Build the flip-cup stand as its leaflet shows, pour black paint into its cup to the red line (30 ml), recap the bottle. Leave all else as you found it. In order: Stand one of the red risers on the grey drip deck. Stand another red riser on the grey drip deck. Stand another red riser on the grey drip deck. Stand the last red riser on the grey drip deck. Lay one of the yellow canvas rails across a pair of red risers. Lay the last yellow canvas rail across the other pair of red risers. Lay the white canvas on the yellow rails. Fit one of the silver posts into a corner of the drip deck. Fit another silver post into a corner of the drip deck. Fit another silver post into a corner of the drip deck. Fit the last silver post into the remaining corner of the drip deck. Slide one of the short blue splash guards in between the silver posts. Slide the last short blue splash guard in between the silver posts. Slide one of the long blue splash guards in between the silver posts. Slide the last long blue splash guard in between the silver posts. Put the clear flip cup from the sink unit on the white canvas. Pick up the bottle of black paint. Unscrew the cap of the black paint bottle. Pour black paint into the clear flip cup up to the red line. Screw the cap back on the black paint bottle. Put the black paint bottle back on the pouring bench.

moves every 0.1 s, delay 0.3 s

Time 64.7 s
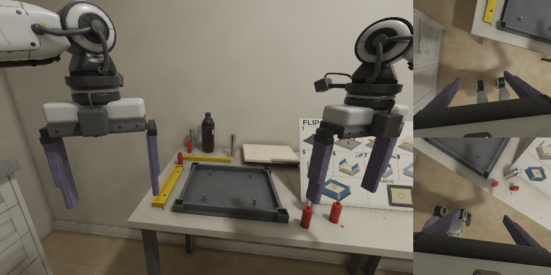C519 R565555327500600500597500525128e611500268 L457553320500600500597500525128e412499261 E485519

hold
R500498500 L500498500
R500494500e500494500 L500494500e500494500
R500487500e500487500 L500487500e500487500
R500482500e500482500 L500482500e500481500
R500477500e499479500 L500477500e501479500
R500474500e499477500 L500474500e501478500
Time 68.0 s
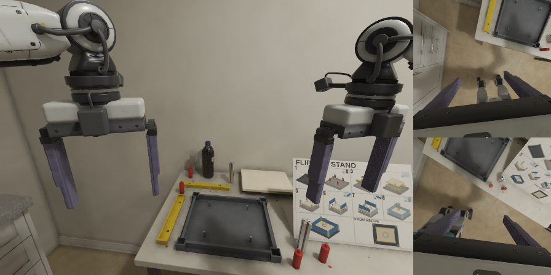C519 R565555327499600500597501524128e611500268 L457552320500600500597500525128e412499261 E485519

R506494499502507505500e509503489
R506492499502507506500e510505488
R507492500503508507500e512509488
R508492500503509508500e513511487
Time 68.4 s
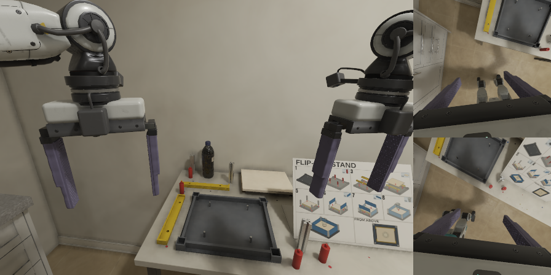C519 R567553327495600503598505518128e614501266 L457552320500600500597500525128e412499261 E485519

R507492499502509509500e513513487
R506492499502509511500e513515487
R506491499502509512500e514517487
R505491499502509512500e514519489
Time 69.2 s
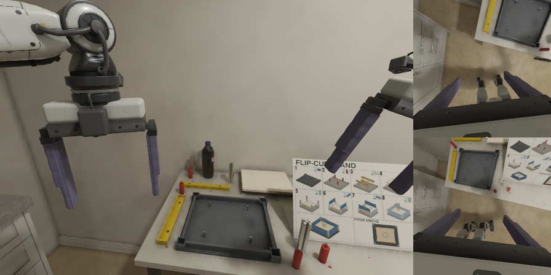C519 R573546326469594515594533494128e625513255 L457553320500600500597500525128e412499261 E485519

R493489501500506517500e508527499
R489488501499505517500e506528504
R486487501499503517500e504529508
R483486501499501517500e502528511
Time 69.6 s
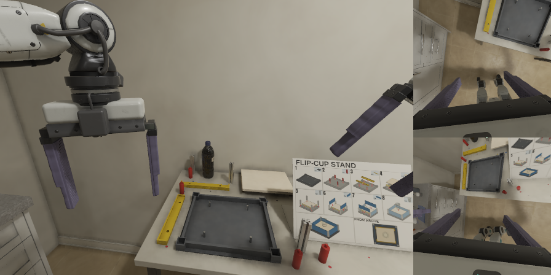C519 R572542326450584521583554483128e630524252 L457552320500600500597500525128e412499261 E485519

R482484502499500516500e500525515
R481485503499499514500e496522519
R481486506499499511500e494521521
R482488510500499508500e492516525 Le500497500
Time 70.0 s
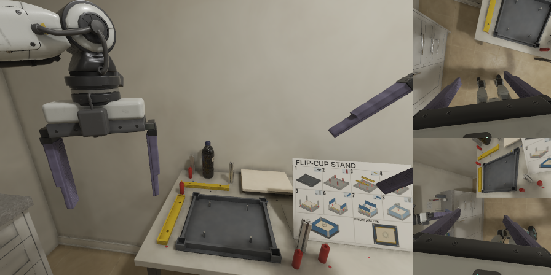C519 R566536327431568523565573478128e632537256 L457552320500600500597500525128e412499261 E485519

R482490515502498505500e489512526 Le501499500
R482493519504499502500e488508528
R482496521505499498500e487503527
R480500520505498495500e486497526
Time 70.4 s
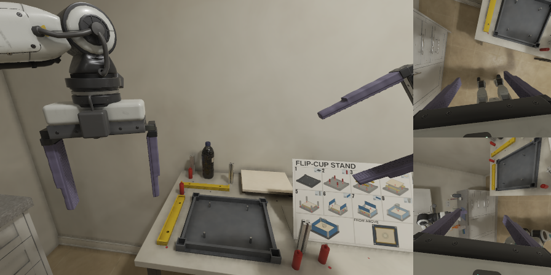C519 R558531329420555521551583478128e630547265 L457553320500600500597500525128e412499261 E485519

R478504518505496493500e486491524 Le500499500
R476510515505494490500e486488521 Le501500500
R476515510504493488500e485486519
R477518504502491487500e486485516
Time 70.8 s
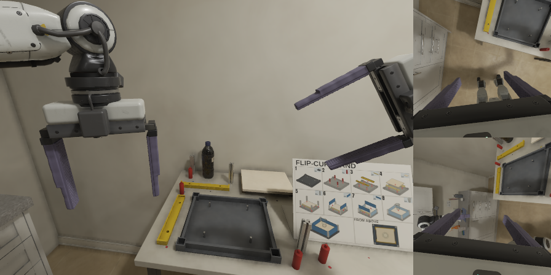C519 R549529338420556522554583485128e623548277 L457553320500600500597500525128e412499261 E485519

R480521500501490487500e487483514
R484522498501490487500e489483510
R488523497501491486500e490482508
R492521496500491486500e489483508
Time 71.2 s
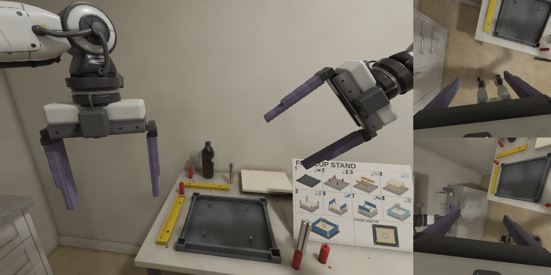C519 R539535342429568516569573496128e617542286 L457553320500600500597500525128e412499261 E485519

R495520497500491486500e489482507
R499518498500493486500e490480504
R502516498500494486500e491480502
R505514498501494487500e492481501
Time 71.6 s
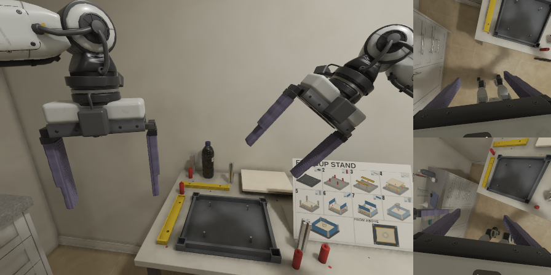C519 R533544341443582507582557508128e612534291 L457553320500600500597500525128e412498261 E485519

R508512499501495487500e492481500
R511511500500496488500e492482500
R512509500500496489500e493483499
R513507500500497489500e493483498
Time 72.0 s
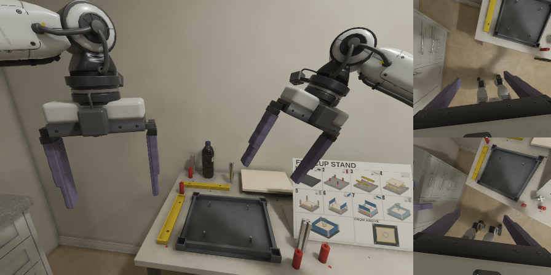C519 R534551340461592503591538517128e608525292 L457552320500600500597500525128e413498261 E485519

R514505501500498490500e494484497
R514503501500498491500e494485497
R514502500500499491500e495486496
R513502500500499492500e496488496
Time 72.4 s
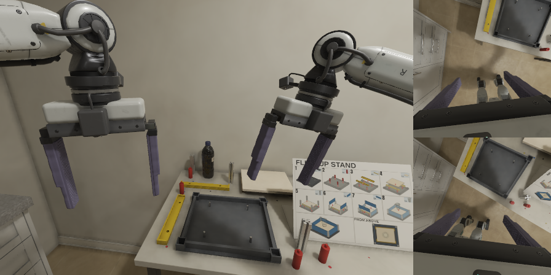C519 R539556340478597501595522522128e604517291 L457552320500600500597500525128e412498261 E485519

R512501501500499493500e496490497
R512500501500500494500e497491497
R510499500500500495500e498492496
R508500500500500496500e498494497
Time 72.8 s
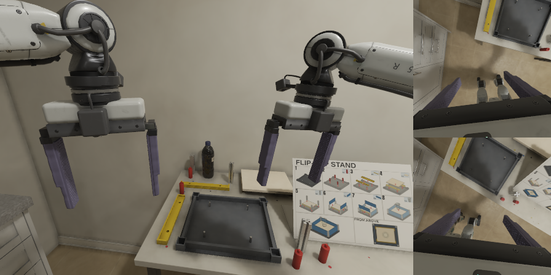C519 R545557340491600500596509525128e602512290 L457552320500600500597500525128e412498261 E485519

R506500500500500497500e499496498
R504500500e499497499
R502499500500500499500
hold
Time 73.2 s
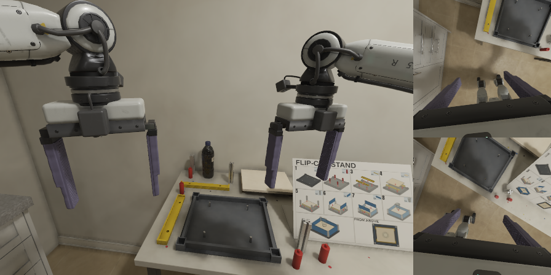C519 R549557341498600500597502525128e601508288 L457553320500600500597500525128e412498261 E485519

hold
hold
R504507502501506500460
R509514505502514500460
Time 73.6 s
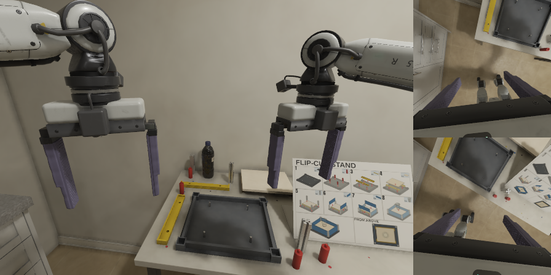C519 R551556341500600500597500525128e601507288 L457553320500600500597500525128e412498261 E485519

R516522509503523501460
R520528511504529501460
R524533512504534500460
R525535513504537499462
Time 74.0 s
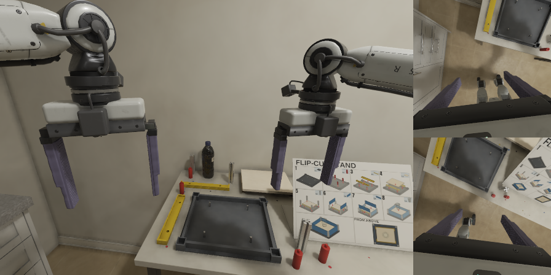C519 R553561342500600502599500510105e603509288 L457552320500600500597500525128e412498261 E485519

R526536514505538498500
R527536513505538497500
R527535513504538497500e506519504
R527536512503538497500e503520507
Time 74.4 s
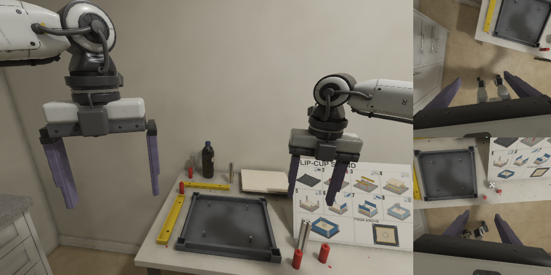C519 R564575348503600507591500459065e609515286 L457552320500600500597500525128e412498261 E485519

R528536512503538496500e500516507
R528536512503538495500e497515509
R530540512502537495500e494516512
R532545513501537495500
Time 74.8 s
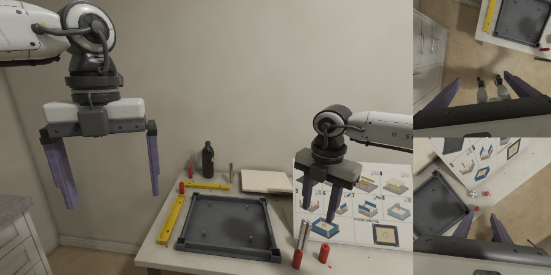C519 R576591353513599508553499415050e612523287 L457553320500600500597500525128e412498261 E485519

R529544512501537495500e488520516
R523538509501536495500e485521518
R515529504500532495500
R508520501500527496500
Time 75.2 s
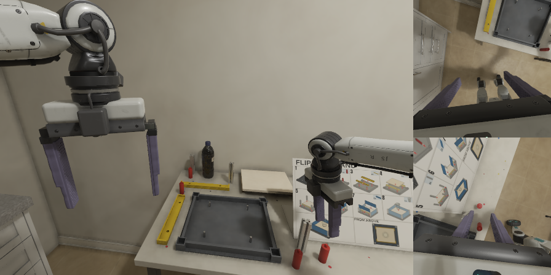C519 R589610358523597499498499400050e608529293 L457552320500600500597500525128e412498261 E485519

R503511500500519498500
R500505500500511499500
hold
R500500500500501500500
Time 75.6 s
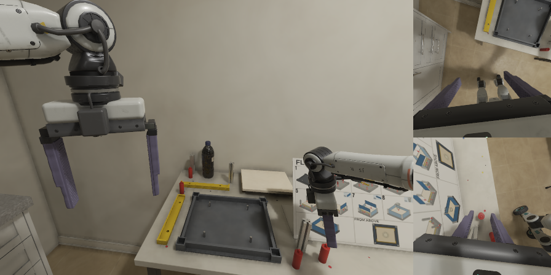C519 R595621360526596487454500411050e602537300 L457552320500600500597500525128e413498261 E485519

hold
hold
hold
R500511500
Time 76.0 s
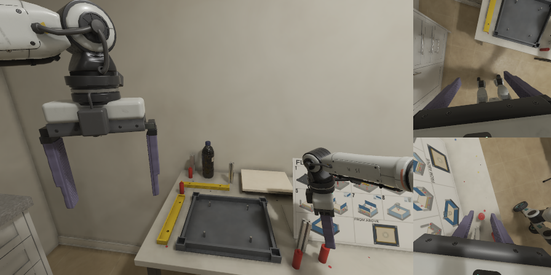C519 R595622360525596485448500415050e600538301 L457552320500600500597500525128e412498261 E485519

R499523500
R499530500
R500530500
R500524500
R500517500
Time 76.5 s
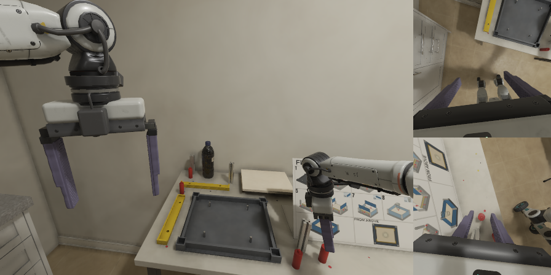C519 R595627360525596484448500414050e599540302 L457552320500600500597500525128e412498261 E485519

R500509500
hold
hold
R500499500500500500460
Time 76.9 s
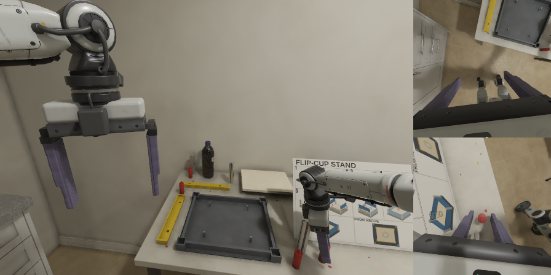C519 R595638360525596484448500414050e597545303 L457552320500600500597500525128e412498261 E485519

R500500500500500500460
R500500500500500500460
hold
R500500500500500500460
R500500500500500500477
